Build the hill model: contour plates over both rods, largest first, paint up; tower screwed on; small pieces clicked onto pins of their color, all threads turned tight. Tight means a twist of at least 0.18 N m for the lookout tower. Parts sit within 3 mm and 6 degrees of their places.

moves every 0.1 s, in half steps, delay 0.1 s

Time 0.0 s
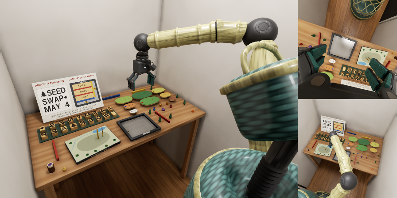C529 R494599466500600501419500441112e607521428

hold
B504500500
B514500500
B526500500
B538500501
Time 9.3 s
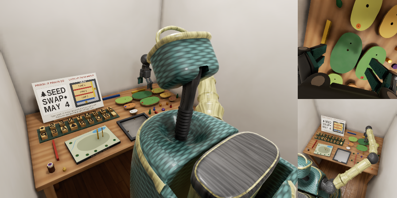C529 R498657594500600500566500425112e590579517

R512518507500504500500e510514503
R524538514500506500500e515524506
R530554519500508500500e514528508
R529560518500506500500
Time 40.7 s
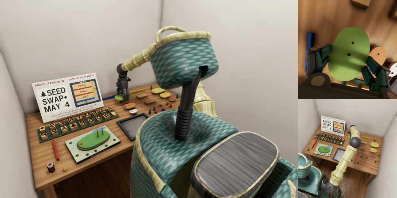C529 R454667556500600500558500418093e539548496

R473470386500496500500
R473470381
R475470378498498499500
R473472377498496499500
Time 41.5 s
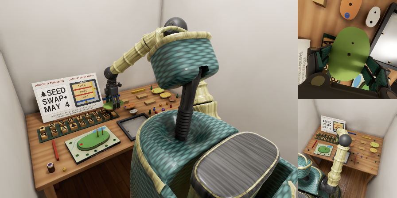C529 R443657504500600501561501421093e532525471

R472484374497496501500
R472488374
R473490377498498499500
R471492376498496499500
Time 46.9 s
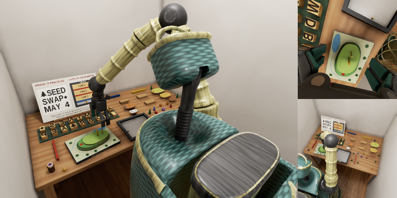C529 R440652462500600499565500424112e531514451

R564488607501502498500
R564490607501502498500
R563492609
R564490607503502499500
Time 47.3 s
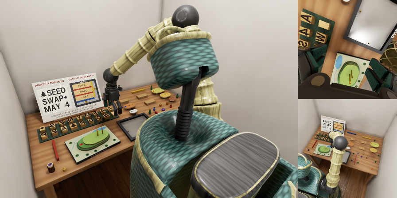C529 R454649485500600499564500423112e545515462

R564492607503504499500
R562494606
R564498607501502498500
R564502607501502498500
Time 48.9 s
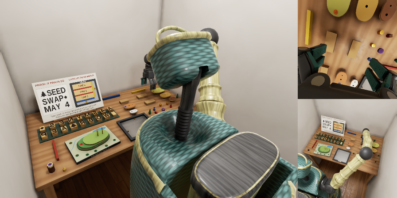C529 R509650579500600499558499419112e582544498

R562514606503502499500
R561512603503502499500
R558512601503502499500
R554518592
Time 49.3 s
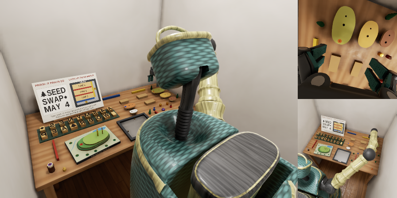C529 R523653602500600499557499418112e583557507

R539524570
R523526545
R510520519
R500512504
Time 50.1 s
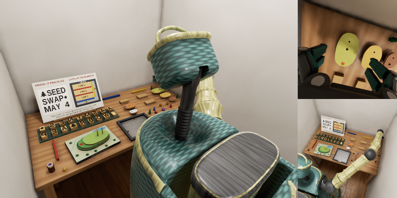C529 R531660615500600500557500418112e581566512

hold
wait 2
R498524499500500500484
R498548499500498500500
R500562500
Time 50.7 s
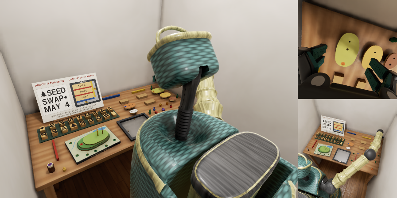C529 R530663615500600500557500418107e580568513

R499560502
R498546499
R499530497
R499512497
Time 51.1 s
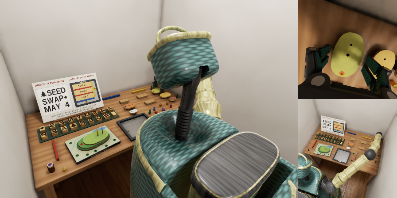C529 R530675616500600500558500418096e579572516

hold
hold
R499498497500500500474
hold
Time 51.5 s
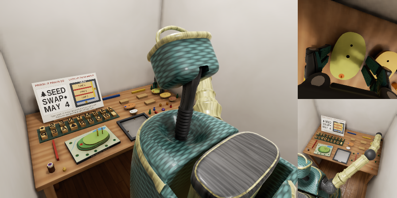C529 R530676616500600500558500418096e579572516

hold
R500500500
R500492500
R498476499
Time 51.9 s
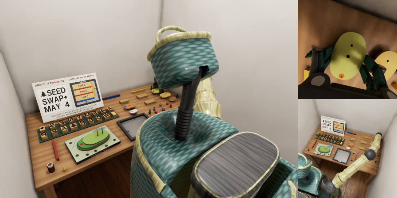C529 R530676616500600500558500418084e580572516

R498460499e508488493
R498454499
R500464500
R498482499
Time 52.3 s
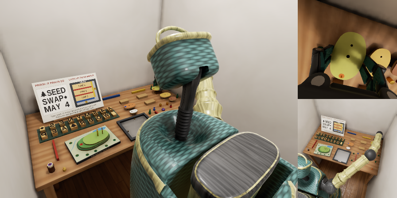C529 R530668616500600500558500418084e581570514

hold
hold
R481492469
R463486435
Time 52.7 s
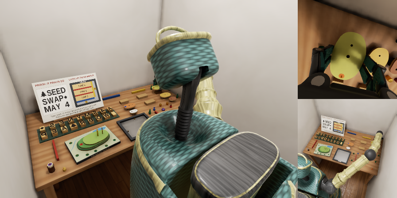C529 R530668615500600500558500418084e581569514

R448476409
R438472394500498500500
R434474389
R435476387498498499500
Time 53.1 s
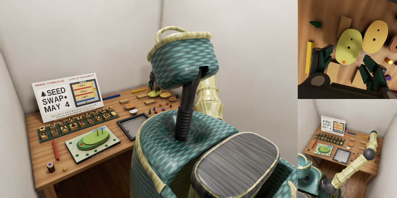C529 R516663592500600501558501419077e581552504

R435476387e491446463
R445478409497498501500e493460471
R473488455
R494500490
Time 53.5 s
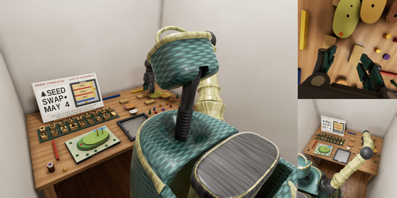C529 R506658574500600501559501419070e579543498

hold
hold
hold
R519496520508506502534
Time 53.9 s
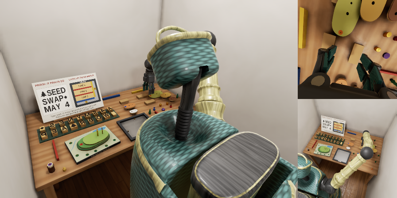C529 R506659574500600500559500419070e579543498

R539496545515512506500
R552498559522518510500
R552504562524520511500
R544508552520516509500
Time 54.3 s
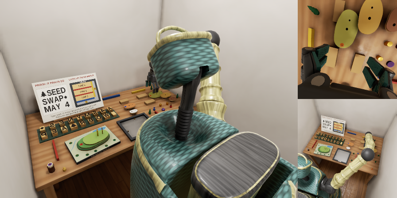C529 R516659586495599514549515414104e585542497

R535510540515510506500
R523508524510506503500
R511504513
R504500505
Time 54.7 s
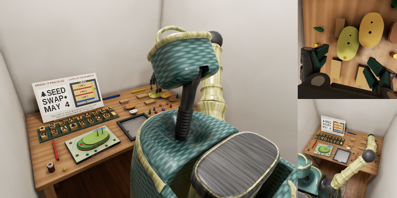C529 R522661593492597522544523413104e587543497

R502500501
hold
R500500500
hold
hold
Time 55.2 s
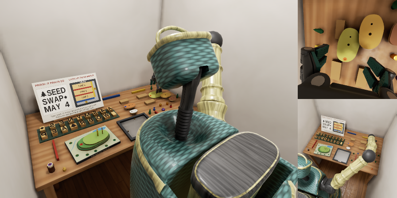C529 R522661593492597522544523413104e588543497

hold
R497524505502498497486
R496550511505496496500
R496564516
R498562515503498499500
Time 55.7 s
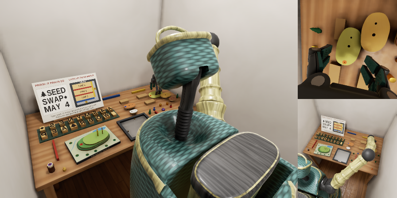C529 R521670595494597523546523414090e583547500

R499550511
R496534507
R496516503
hold
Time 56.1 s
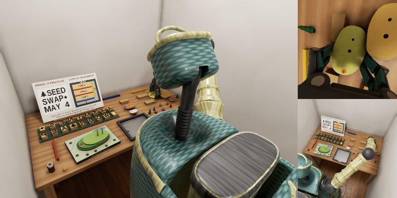C529 R521678597494597524546524415090e580551504

hold
R500498500500500500480
hold
hold
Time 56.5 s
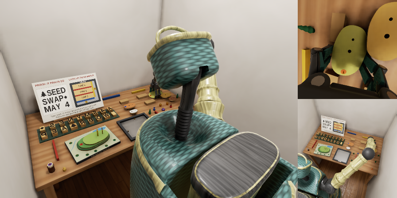C529 R521678597494597524546524415084e580551504

hold
R498498499
R494488506
R488476514
R485464519492502498500
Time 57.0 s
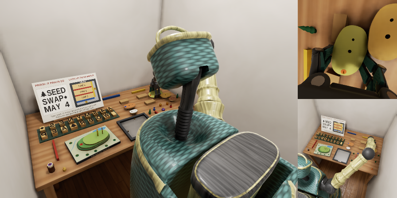C529 R520677598494597524546524415084e580551504

R485458519486502497500
R491460511480500495500
R498462503478500494500
R498464499476500493500e495522513
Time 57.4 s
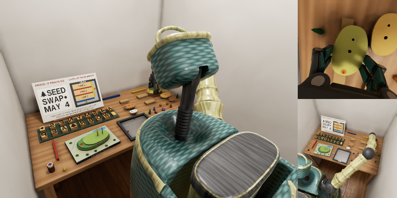C529 R518668601498599510546510412084e579555506

R497464498478500494500
R499478497
hold
R499496497500500500500
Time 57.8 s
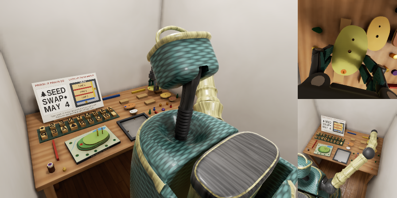C529 R518663601500600500546500411084e578558508

hold
hold
R500500500
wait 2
R483492470
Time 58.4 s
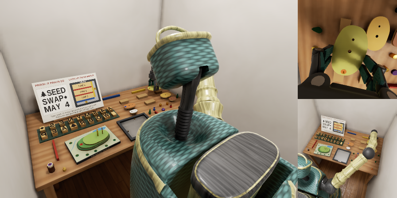C529 R518663601500600500546500411084e578558508

R464486438500498500500
R448478409
R440476395498496499500
R437478388498496499500
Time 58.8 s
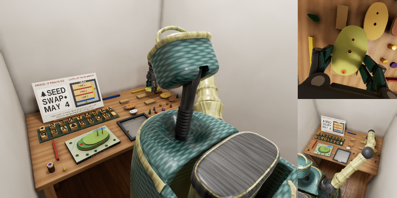C529 R511661590500600501547501412084e578550503

R437478388498496499500
R435476387498496499500e483452461
R435476387497496501500e481456460
R435480387497496501500e475456458
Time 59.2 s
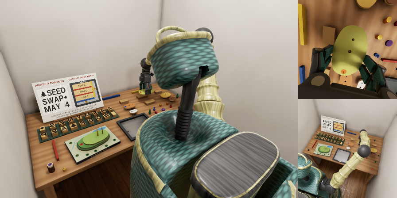C529 R496656563501600501550500413084e572535491

R435482387498494499500
R434484385500494500500
R436488386499496502500
R435490387497496501500
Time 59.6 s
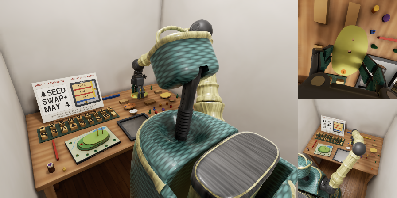C529 R482652538500600501553501415084e564526481

R435492387497494501500
R433492386
R433490386500496500500
R435490387498494499500
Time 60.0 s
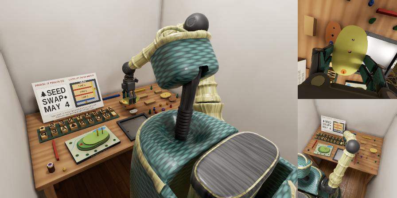C529 R468651514500600501556500417084e553519471

R435492387497494501500
R435496387499496502500
R436502386499496502500e447490459
R433504386498494499500
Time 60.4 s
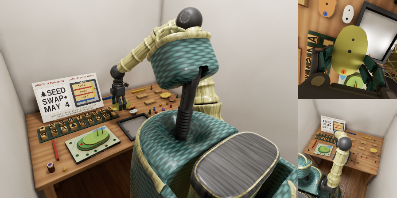C529 R456650492500600501558500419084e544516463

R435506387
R434506389497496501500
R435506387499496502500
R436508393499496502500
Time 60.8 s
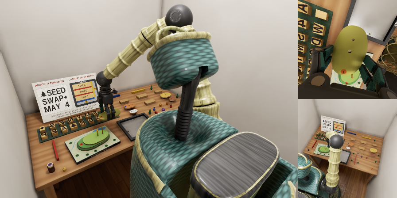C529 R442651468501600500561500421084e531514452

R441510400
R454516423
R469520448499498502500
R484518475
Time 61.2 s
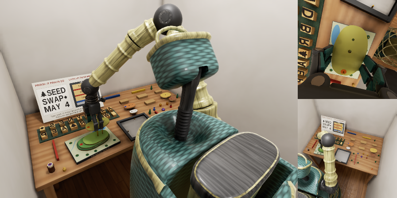C529 R429654446501600501563500422084e517515440

R495514493
R500508500
R500504500
hold
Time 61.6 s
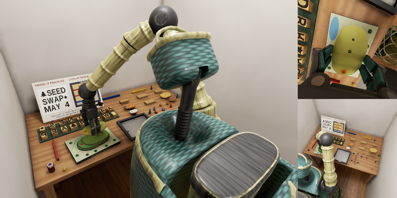C529 R428657444500600500563500422084e515516440

hold
hold
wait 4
R502500501
R502504501
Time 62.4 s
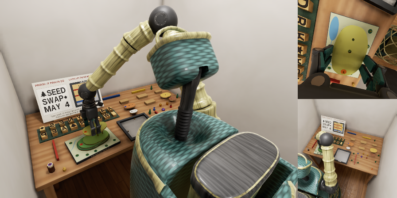C529 R428657444500600500563500422084e515516440

R503506499
R503508499
R500508500
R500508500
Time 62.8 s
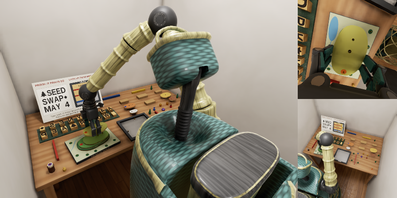C529 R428659444500600500563500422084e514517441

R500506500
R500506500
R500506500
hold
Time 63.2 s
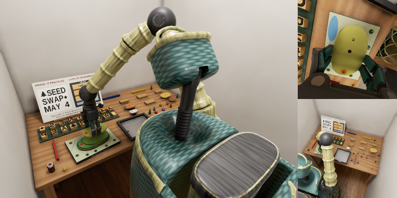C529 R428660444500600500563500422084e513517441

hold
hold
R500526500
R501550498
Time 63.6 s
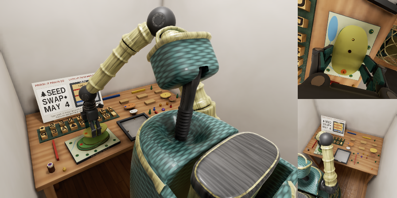C529 R428662444500600500563500422084e512518441

R500554500
R500540500
R501520498500500500500
hold
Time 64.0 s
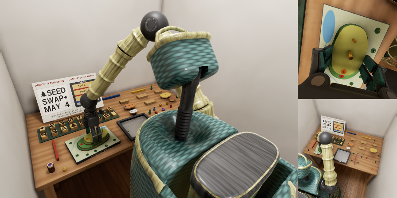C529 R428671443500600500563500423084e506522442

hold
R500500500500500500513
hold
hold
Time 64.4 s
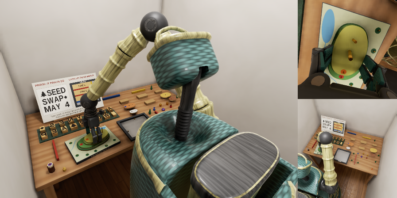C529 R428671443500600499563499423096e507522442

R500500500
R500494500
R501468503
R505436507500500500515
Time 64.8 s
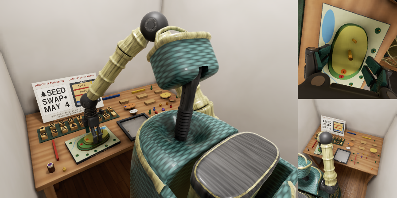C529 R428669444500600500563500423097e508521442

R525418528
R545420555
R561446578
R571472593
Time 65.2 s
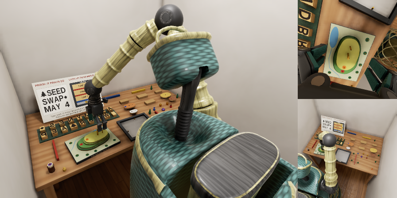C529 R437653455500600500563500423112e526514447

R577486599
R577488599
R578490597
R580490598
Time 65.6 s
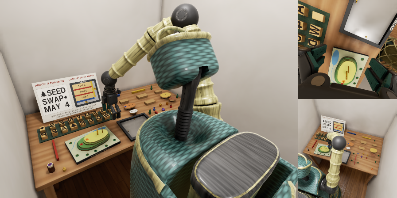C529 R454650476500600499563500423112e543514458

R579490600
R577492599
R577498599
R579502600
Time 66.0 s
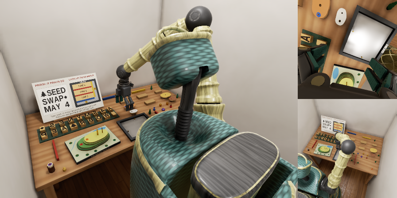C529 R471648498500600499563499423112e560516467

R579502600
R578502602
R576502601
R578504602
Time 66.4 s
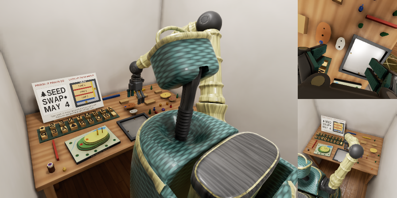C529 R488648519500600499563499423112e575521475

R579504600
R579504600
R576506601
R576508601e554538535
